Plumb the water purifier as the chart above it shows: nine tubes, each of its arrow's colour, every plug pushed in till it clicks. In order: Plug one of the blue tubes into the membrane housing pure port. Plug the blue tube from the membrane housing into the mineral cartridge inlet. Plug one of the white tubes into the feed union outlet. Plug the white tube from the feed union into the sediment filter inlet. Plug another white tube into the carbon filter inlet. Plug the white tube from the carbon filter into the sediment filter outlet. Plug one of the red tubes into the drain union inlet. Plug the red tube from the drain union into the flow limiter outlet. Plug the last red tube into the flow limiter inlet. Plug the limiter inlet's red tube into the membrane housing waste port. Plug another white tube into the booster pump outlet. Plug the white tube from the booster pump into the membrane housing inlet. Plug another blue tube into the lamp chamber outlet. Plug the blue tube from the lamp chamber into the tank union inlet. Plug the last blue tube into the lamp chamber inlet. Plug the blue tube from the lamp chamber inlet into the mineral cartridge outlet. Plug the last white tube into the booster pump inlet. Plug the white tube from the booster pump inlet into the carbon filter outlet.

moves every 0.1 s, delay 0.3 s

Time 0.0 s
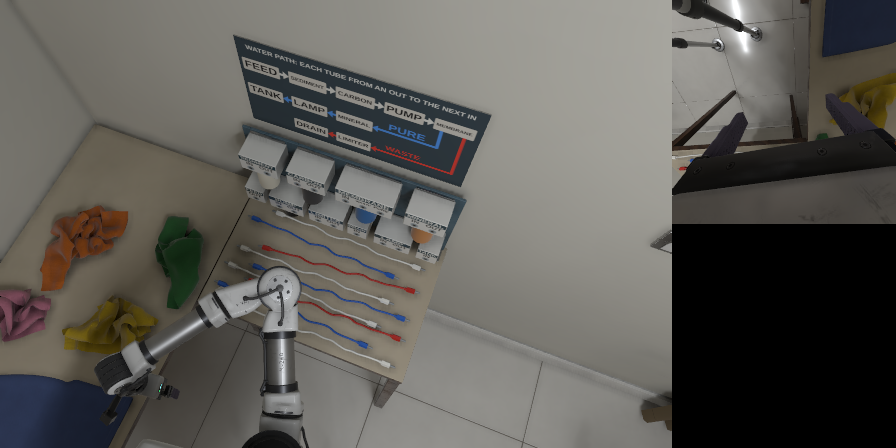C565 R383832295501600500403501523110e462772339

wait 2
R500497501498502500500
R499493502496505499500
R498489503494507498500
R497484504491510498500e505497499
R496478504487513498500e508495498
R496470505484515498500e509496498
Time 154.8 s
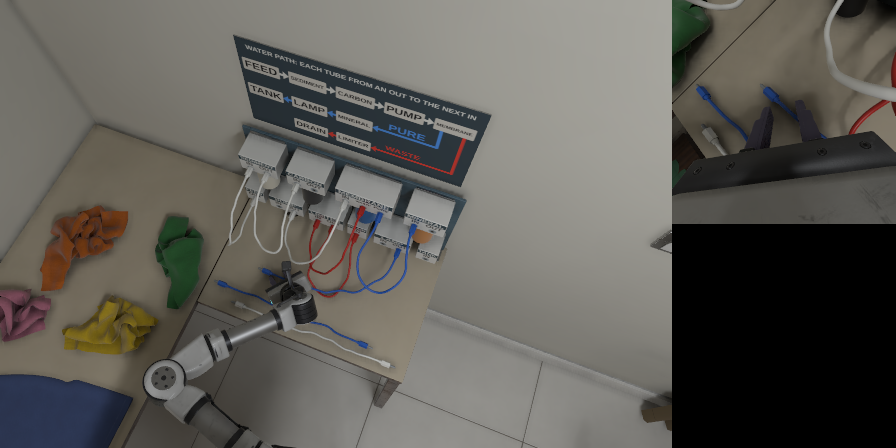C565 R448873380464571560586501551033e396812295

R500505501
hold
hold
R500500500500500500468
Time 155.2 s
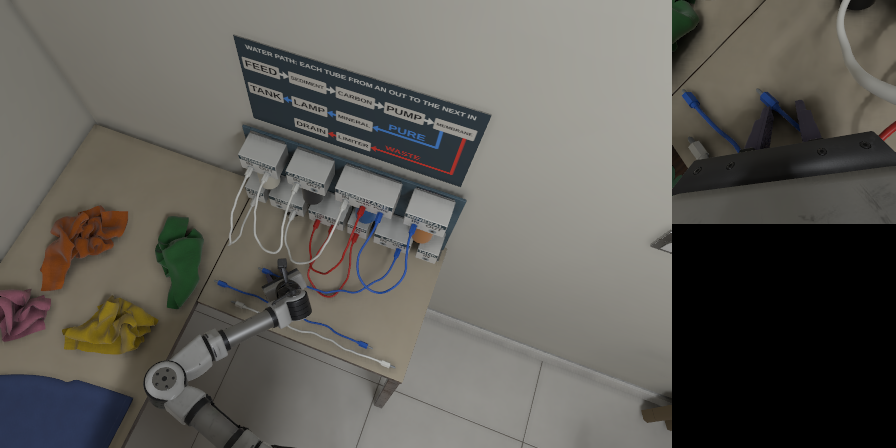C565 R446877383465571561587500549033e396815295

hold
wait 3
R500501500
hold
hold
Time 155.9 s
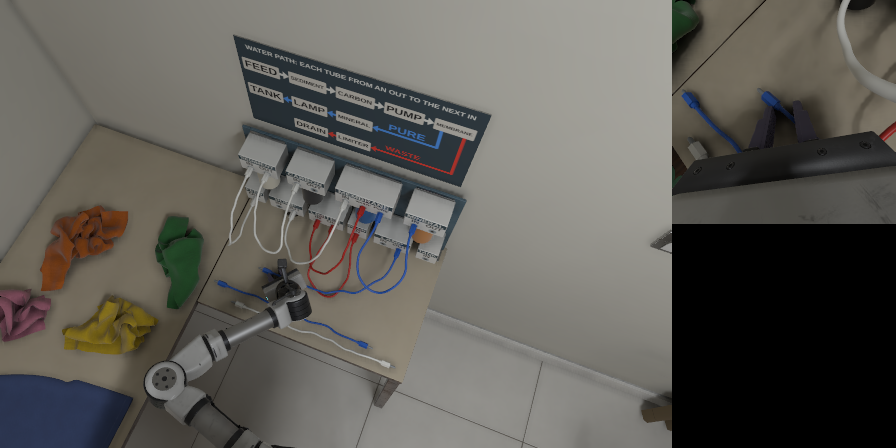C565 R446877382465571561587500550012e396815295

hold
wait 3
R501496499500501500500
R502490496500502500500
R507483488500504500500e495486492
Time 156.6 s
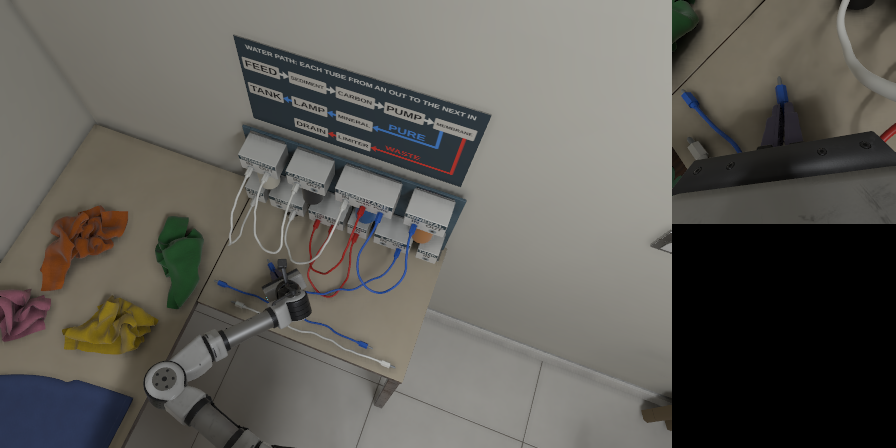C565 R446877382465571561587500549005e396815295

R514478480501505500500
R522477472501506501500
R531480467501507501500
R538484467501508501500
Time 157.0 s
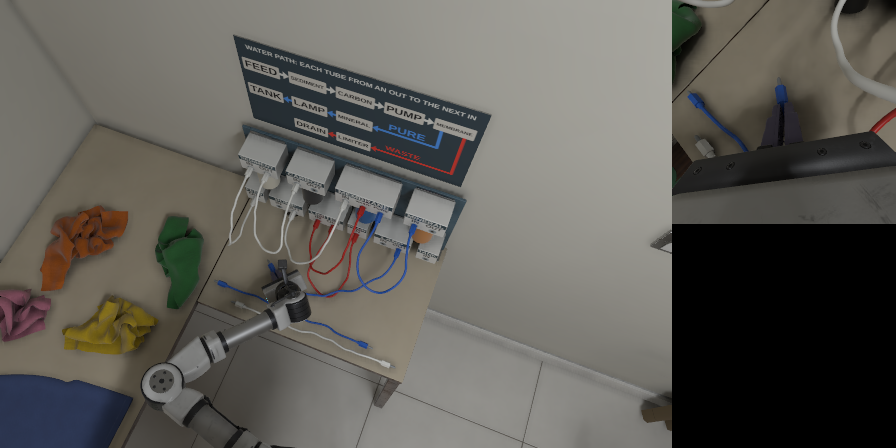C565 R448873380467571562588500547005e395812293

R542487470501508500500e510492513
R546490473501508500500e514493520
R548492475501509500500e520495525
R550495479500510501500
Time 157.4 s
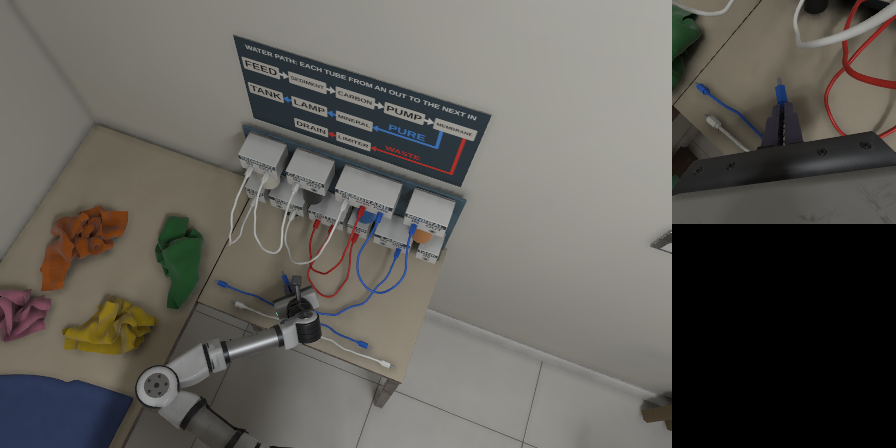C565 R462864365474570567593500536005e396806294

R552496482500510500500
R553497486499510500500
R554498489499511500500
R555499493499512500500
